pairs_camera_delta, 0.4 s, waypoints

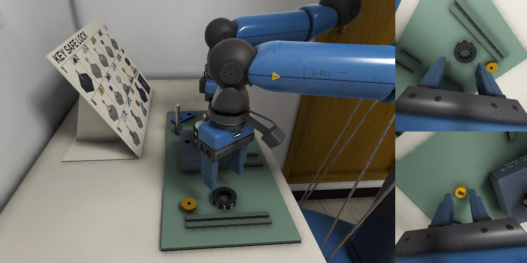R 51 -37 729, -1 83 56, -22 54 -81, 34. L 51 84 519, -1 83 56, -80 33 -50, 60. Base. Camera 426, 1 -83 -55

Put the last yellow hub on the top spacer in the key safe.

R: position x=+0 y=+0 z=+1 rotation rx=-0.1 ry=+0.0 rz=+0.0 | L: position x=+3 y=+21 z=-3 rotation rx=-0.1 ry=+1.4 rz=+1.0 | base forward=+0 left=+0 turn_left=+0.0
